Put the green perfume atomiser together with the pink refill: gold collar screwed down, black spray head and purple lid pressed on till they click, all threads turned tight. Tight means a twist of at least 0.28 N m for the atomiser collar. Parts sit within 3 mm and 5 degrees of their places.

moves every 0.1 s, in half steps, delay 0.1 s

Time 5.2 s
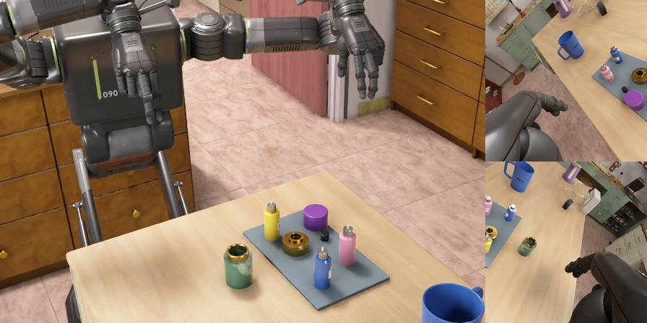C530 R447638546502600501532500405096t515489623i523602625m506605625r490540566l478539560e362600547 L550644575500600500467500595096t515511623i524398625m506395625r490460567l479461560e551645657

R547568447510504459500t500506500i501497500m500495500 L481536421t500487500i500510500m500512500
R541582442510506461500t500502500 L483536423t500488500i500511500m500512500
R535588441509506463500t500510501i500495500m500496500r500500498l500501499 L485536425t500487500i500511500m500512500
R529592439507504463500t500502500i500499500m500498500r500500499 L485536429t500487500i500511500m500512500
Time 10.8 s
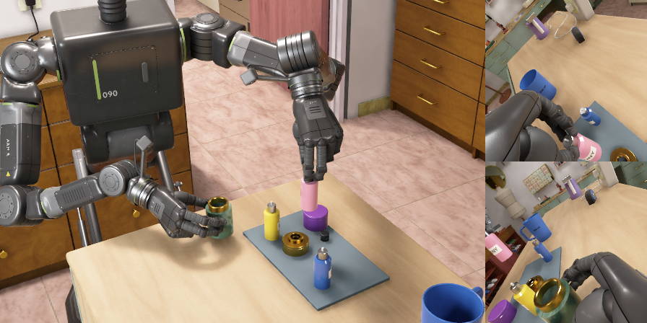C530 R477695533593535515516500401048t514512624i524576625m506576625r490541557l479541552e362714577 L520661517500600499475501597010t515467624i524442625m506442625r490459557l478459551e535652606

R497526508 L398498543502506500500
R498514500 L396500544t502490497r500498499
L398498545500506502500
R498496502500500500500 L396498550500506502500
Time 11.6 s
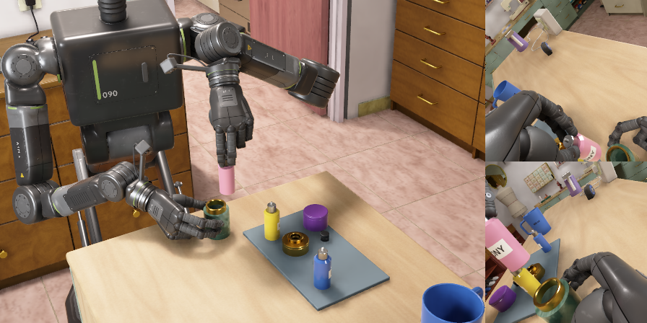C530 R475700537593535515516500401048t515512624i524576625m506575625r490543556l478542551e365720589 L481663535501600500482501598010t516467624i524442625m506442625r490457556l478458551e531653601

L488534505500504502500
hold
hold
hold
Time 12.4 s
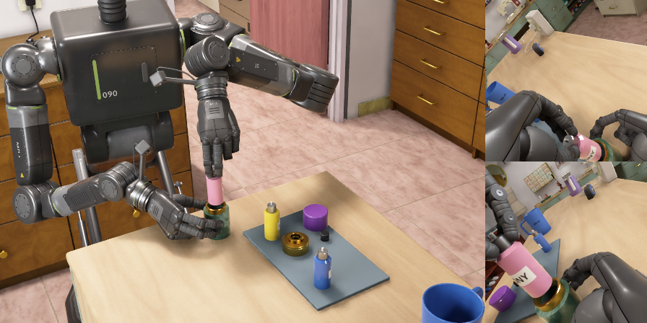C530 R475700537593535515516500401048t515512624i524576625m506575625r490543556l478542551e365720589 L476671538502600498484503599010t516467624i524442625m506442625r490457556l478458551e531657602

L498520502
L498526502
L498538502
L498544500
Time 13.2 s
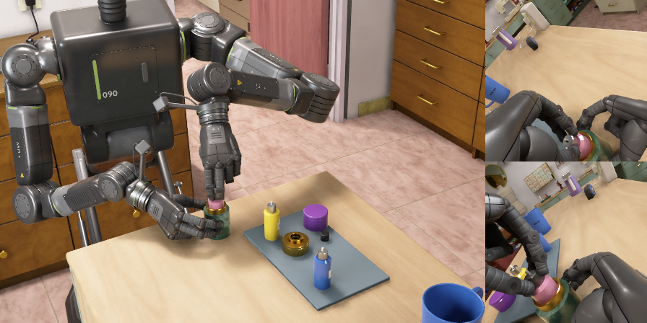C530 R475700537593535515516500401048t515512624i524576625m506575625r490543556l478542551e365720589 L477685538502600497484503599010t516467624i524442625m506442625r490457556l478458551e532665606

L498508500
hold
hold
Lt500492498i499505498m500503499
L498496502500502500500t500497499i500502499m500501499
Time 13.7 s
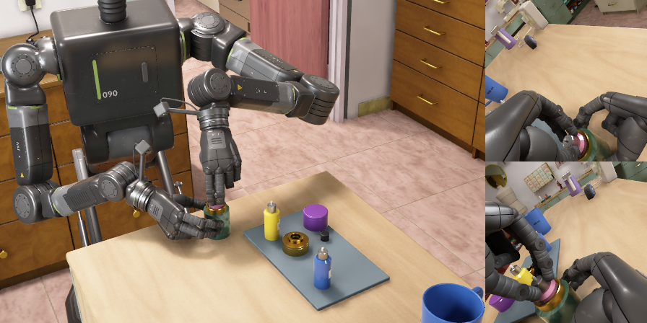C530 R475700537593535515516500401048t515512624i524576625m506575625r490543556l478542551e365720589 L477687538502600497484503599010t516467624i524442625m506442625r490457556l478458551e532666607

L500480500500508500500t500501500i500499500m500499500
L510462495500512500500t500501500i500499500m500499500
L539458482500514500500t500502500i500498500m500498500
L567468468502514500500t500502500i500497500m500497500e526474526
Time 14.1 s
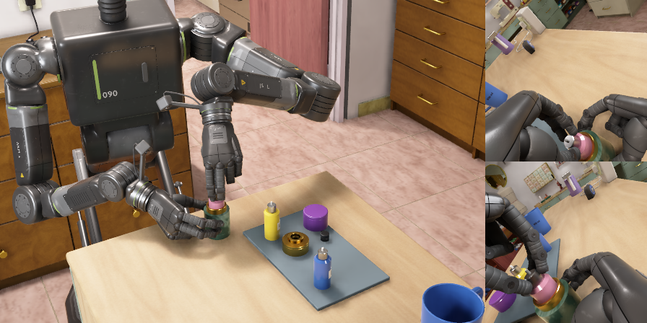C530 R475700537593534515516500401048t516512625i524576625m506575625r490543556l478542551e365720589 L478683537502600497490503599014t516470625i524441625m507441625r490457556l478458551e533665607

Rt500513499 L589476460502514500500t500504500i500493500m500494500r500501501l500501501
L594482455500514500500t500510500i500488500m500489500r500501502
L594484455500514500500t500514500i500484500m500485500r500502506l501502505
L591488458500514500500t499517500i500483500m500483500r500501504l500501503
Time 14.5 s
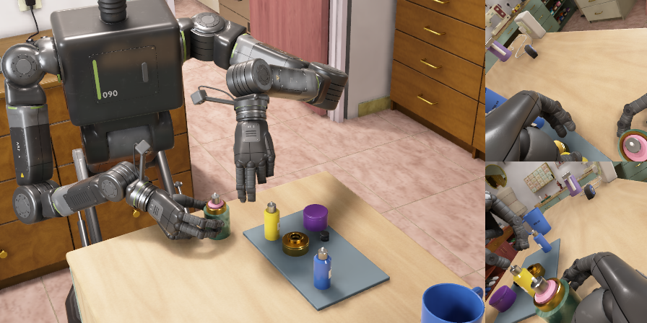C530 R475700537593535515516500401048t515512625i524576625m506575625r490543556l478542551e365720589 L496679528501600498500502600030t516477625i524431625m507431625r490458557l478459552e538660612

L587498460500514500500t499518500i500483500m500482500r500503504l501501506
L581516462500514500500i500487500m500486500r500501505
L558544473500514500500l501501504
L535566483500514500500r500499503
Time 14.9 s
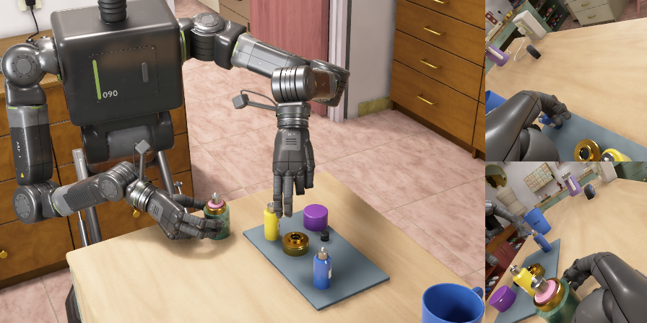C530 R475700537593535515516500401048t515512625i524576625m506575625r490543556l478542551e365720589 L513680520500600499510501600070t515496625i524411626m507411625r490460564l479461558e539659614

L514566495502512500500
L502550500500512500500
L496526500500508498500
Rt503513499
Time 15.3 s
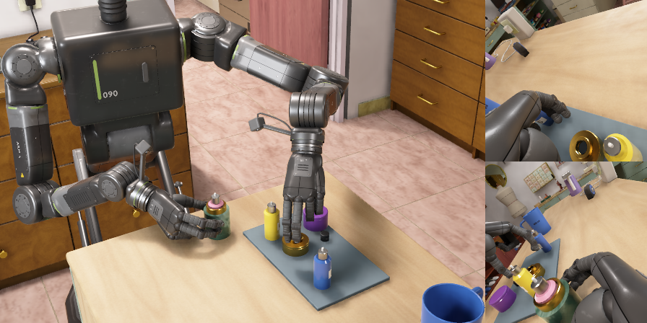C530 R475700537593535515516500401048t515512625i524576625m506575625r490543556l478542551e365720589 L516693519500600500519500598073t515497625i524410626m507409625r490460566l479461560e538664615

hold
L496496502
hold
L498504502t500496500i499504500m500505500
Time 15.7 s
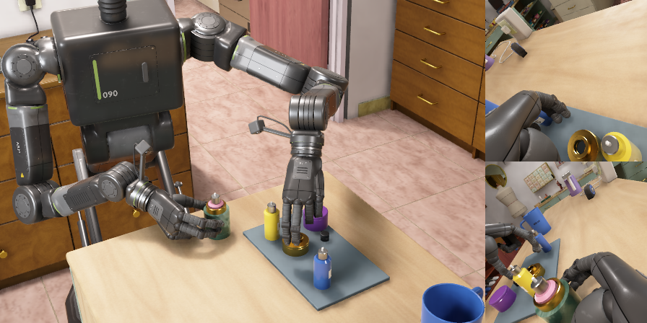C530 R475700537593535515516500401048t515512625i524576625m506575625r490543556l478542551e365720589 L516693519501600500519500598073t515497625i524410626m507409625r490460566l479461560e538665615

L498520502500500502500
L496532502t500496500i500504500m500505500
L496536502t500496500i500504500m500505500
L496528502t500496500i500504500m500505500
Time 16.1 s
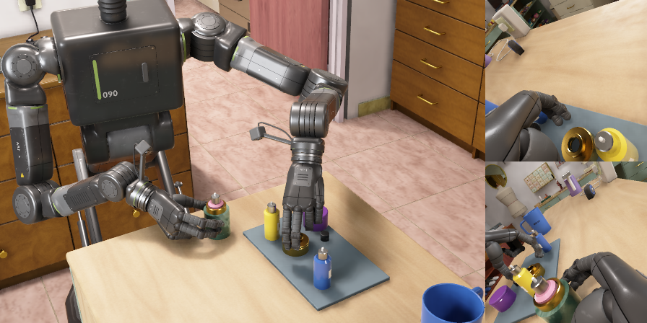C530 R475700537593535515516500401048t515512625i524576625m506575625r490543556l478542551e365720589 L516698519500600500519500598064t515493625i524414626m507414625r490460566l479461560e538667616

L496522500t500496500i500505500m500505500e500504504
L498510500t500496500i500505500m500505500
L498502500t500496500i500505500m500505500
L498498502t500496500i500505500m500505500
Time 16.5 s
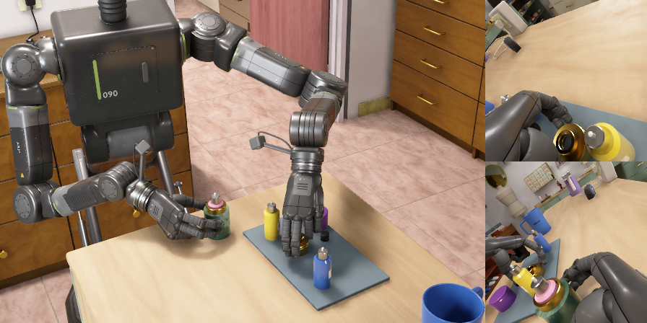C530 R475700537593535515516500401048t515512625i524576625m506575625r490543556l478542551e365720589 L516702519500600500519500598053t515489625i524420626m507421625r490460566l479461560e538668617

Lt500496500i500505500m500505500
Lt500501500i500505500m500499500
Lt500496500i500501500m500501500
Lt501491499i500502499m500503499r500500498l500500498
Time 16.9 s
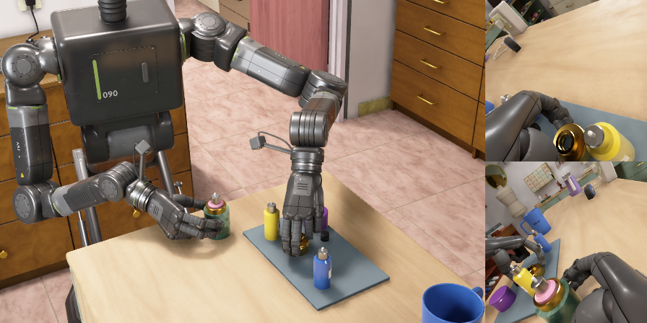C530 R475700537593535515516500401048t515512625i524576625m506575625r490543556l478542551e365720589 L516702519500600500519500598050t515489625i524424626m507423625r490460566l479461560e538668617

Lt501486499i499504499m500506499r500500497
Lr500500497l501500497
L498490500500498500500i499507499m500507498r500500497
L498472500500484500500r500500497l501499497
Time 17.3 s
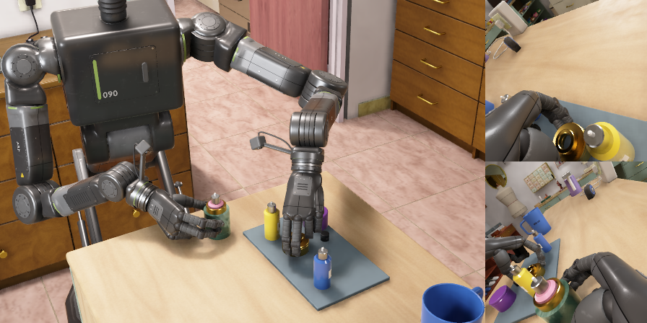C530 R475700537593535515516500401048t515512625i524576625m506575625r490543556l478542551e365720589 L516702519500600500519500598048t515486625i524423625m507423625r490460563l479461557e538668617

L496446500498470500500r500500497
L494416503498462500500
L488396505500460500500t500487498m500506499r500499497l500500498
L467392515500458500500
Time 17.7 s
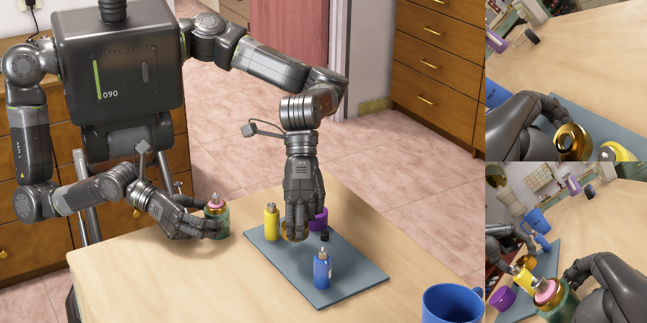C530 R475700537593535515516500401048t515512625i524576625m506575625r490543556l478542551e365720589 L516690519499600499499501600047t515486625i524424625m507424625r490460560l479460554e539665616

L444406527502458498500
L419434539502458498500r499499498l500499498
L402460547500460500500
L390478552500460500500e470490453
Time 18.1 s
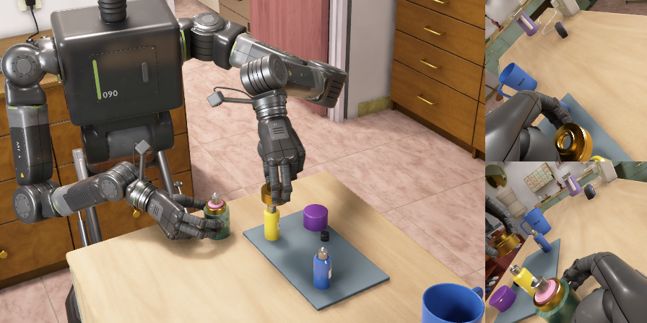C530 R475700537593535515516500401048t515512625i524576625m506575625r490543556l478542551e365720589 L504674525500600500470500595047t515486624i524424625m507423625r490459557l479460552e537658610

L392484552502460500500t501488499r500498499l500499499e465476447
L390494552502460500500e461458443
L398506549502458500500e459446446
L433528534502458500500e466454459
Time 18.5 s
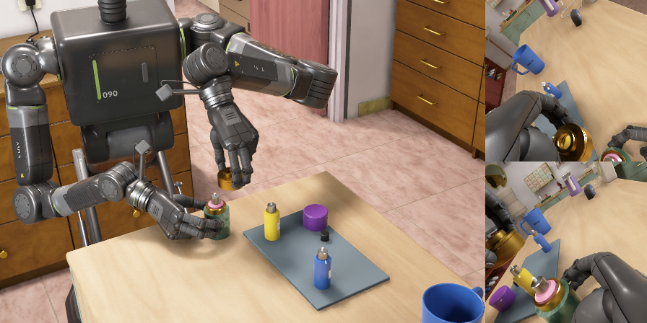C530 R475700537593535515516500401048t515512625i524576625m506575625r490543556l478542551e365720589 L483672535500600499445501583047t515486624i524424625m507424625r490457556l478458551e530653600

L469540517502454500500e473466470
L490534505502432502500e469432469
L496512500502408502500e448386461
L498496500500390500500e430368460
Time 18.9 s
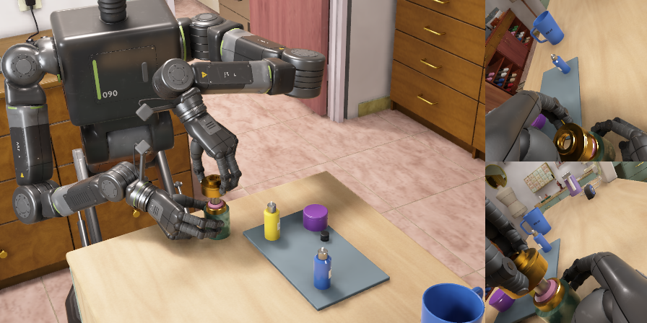C530 R475700537593535515516500401048t515512625i524576625m506575625r490543556l478542551e365720589 L476679538500600500416500555047t515486624i524424625m507424625r490457556l478458551e524644593

L500494502500386498500e423392467
L500496502500384500500e423422471
L500496502500390500500e430444476
L498496502498406500500e444466481
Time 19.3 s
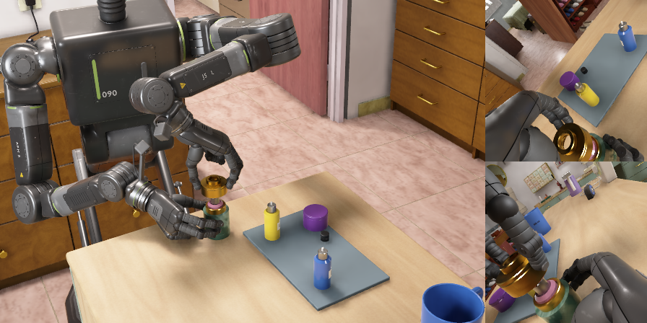C530 R475700537593534515516500401048t515512625i524576625m506575625r490543556l478542551e365719589 L477678538500600500402500479047t515486624i524424625m507424625r490457556l478458551e509621586

L498498502500430500500e465484489
L498498502500462500500
hold
hold
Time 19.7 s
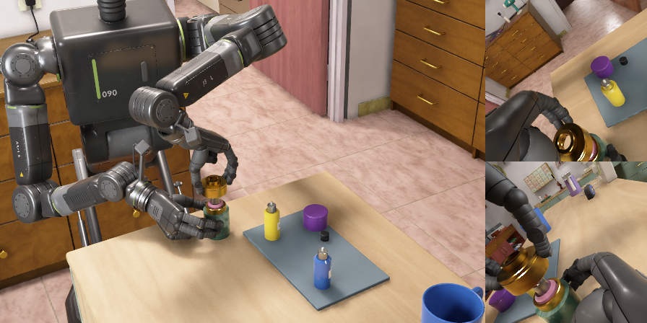C530 R475700537593534515516500401048t515512625i524576625m506575625r490543556l478542551e365719589 L476678538501600500419501441047t515486624i524424625m507424625r490457556l478458551e501617583

hold
hold
hold
L500498504
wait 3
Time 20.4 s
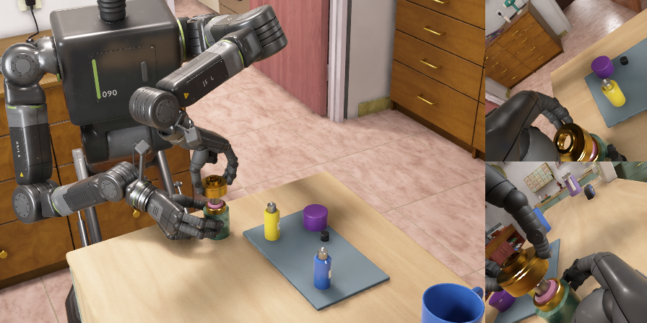C530 R475700537593534515516500401048t515512625i524576625m506575625r490543556l478542551e365719589 L477679538501600500419501442047t515486624i524424625m507424625r490457556l478458551e501617583

L500506500500498502500t501485498i499507499m499508498e496498498
L502514498502498502500t502479497i499510499m499510498e492498497
L500524498e488498495
L500524500t502478496i499511498m500511497e488494497
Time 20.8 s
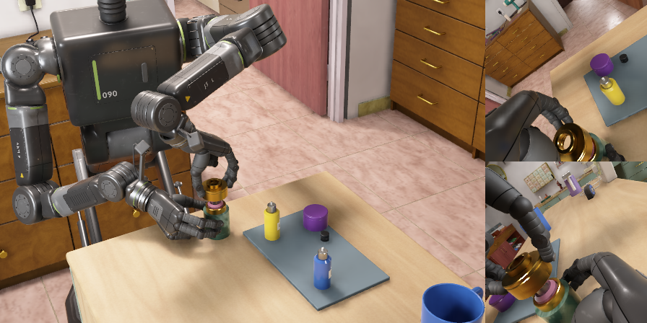C530 R475700537593534515516500401048t516512625i524576625m506575625r490543556l478542551e365720589 L477681538500600501419501441047t515486624i524424625m506424625r490457556l478458551e501616583

L498522502e488490499
L498518504e490496497
L498516504e496504496
L500512502e496504496
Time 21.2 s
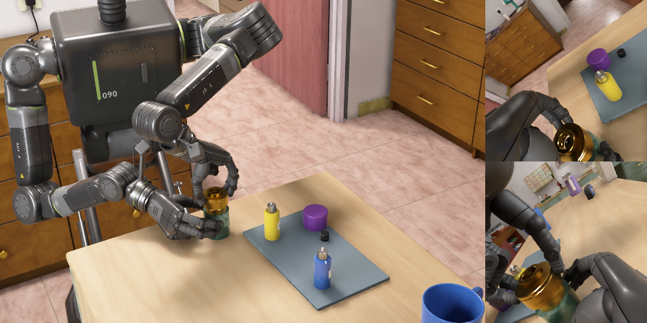C530 R475700537593534515516500401048t515512625i524576625m506575625r490543556l478542551e365720589 L477686538500600501419501441046t515486624i524425625m506424625r490457556l478458551e498615582

L500510502e500506498
L500504502
L500506502
hold
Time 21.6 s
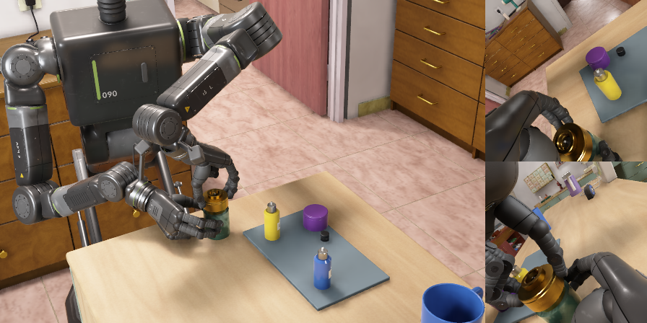C530 R475700537593534515516500401048t515512625i524576625m506575625r490543556l478542551e365720589 L477687538500600501419500441046t515486624i524425625m506425625r490457556l478458551e498616582

hold
L500504500500524500500
L500504500500552500500
L500504500500584500500t500478497
L500504500500604500500e537470531
